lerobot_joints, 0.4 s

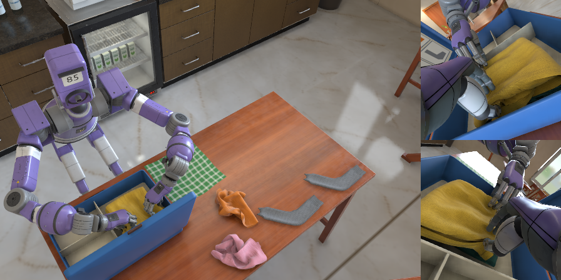R joints 107 38 -64 79 109 -67 -54, 597 -75 70, 5 20 -98, 8 97 21, 17, tips 16 36 122, 21 67 124, 4 68 124, -12 66 121. L joints 104 35 -57 82 99 -72 -47, 589 66 69, 5 -14 -99, -9 99 -14, 33, tips 15 -22 124, 21 -71 126, 4 -71 126, -13 -71 122. Torso joints 262. Base. Camera 1353 -275 1486, -50 41 -77, 60 80 3
{"right_j1.pos": 107.2, "right_j2.pos": 37.8, "right_j3.pos": -63.7, "right_j4.pos": 79.2, "right_j5.pos": 108.9, "right_j6.pos": -67.2, "right_j7.pos": -53.7, "right_grip.pos": 17, "right_thumb_x.pos": 16.1, "right_thumb_y.pos": 35.7, "right_thumb_z.pos": 121.8, "right_index_x.pos": 20.8, "right_index_y.pos": 66.5, "right_index_z.pos": 124.0, "right_middle_x.pos": 4.0, "right_middle_y.pos": 68.4, "right_middle_z.pos": 124.4, "right_ring_x.pos": -12.5, "right_ring_y.pos": 66.4, "right_ring_z.pos": 121.5, "left_j1.pos": 103.9, "left_j2.pos": 34.9, "left_j3.pos": -57.2, "left_j4.pos": 82.1, "left_j5.pos": 99.2, "left_j6.pos": -72.4, "left_j7.pos": -47.2, "left_grip.pos": 35, "left_thumb_x.pos": 14.8, "left_thumb_y.pos": -22.2, "left_thumb_z.pos": 124.3, "left_index_x.pos": 21.2, "left_index_y.pos": -70.6, "left_index_z.pos": 125.6, "left_middle_x.pos": 4.2, "left_middle_y.pos": -70.5, "left_middle_z.pos": 125.7, "left_ring_x.pos": -12.6, "left_ring_y.pos": -71.1, "left_ring_z.pos": 121.7, "t1.pos": 261.6, "forward.pos": 0.0, "left.pos": 0.0, "turn_left.pos": 0.0}

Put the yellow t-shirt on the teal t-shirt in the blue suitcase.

{"right_j1.pos": 107.3, "right_j2.pos": 37.8, "right_j3.pos": -63.9, "right_j4.pos": 79.1, "right_j5.pos": 109.0, "right_j6.pos": -67.2, "right_j7.pos": -53.8, "right_grip.pos": 33, "right_thumb_x.pos": 15.1, "right_thumb_y.pos": 23.3, "right_thumb_z.pos": 124.3, "right_index_x.pos": 20.8, "right_index_y.pos": 70.2, "right_index_z.pos": 125.2, "right_middle_x.pos": 4.1, "right_middle_y.pos": 70.2, "right_middle_z.pos": 125.1, "right_ring_x.pos": -12.5, "right_ring_y.pos": 70.8, "right_ring_z.pos": 121.5, "left_j1.pos": 104.0, "left_j2.pos": 34.9, "left_j3.pos": -57.1, "left_j4.pos": 81.9, "left_j5.pos": 99.3, "left_j6.pos": -72.5, "left_j7.pos": -47.2, "left_grip.pos": 34, "left_thumb_x.pos": 14.7, "left_thumb_y.pos": -22.6, "left_thumb_z.pos": 124.3, "left_index_x.pos": 21.2, "left_index_y.pos": -70.5, "left_index_z.pos": 125.7, "left_middle_x.pos": 4.2, "left_middle_y.pos": -70.4, "left_middle_z.pos": 125.7, "left_ring_x.pos": -12.4, "left_ring_y.pos": -70.7, "left_ring_z.pos": 121.5, "t1.pos": 261.9, "forward.pos": 0.0, "left.pos": 0.1, "turn_left.pos": 0.0}
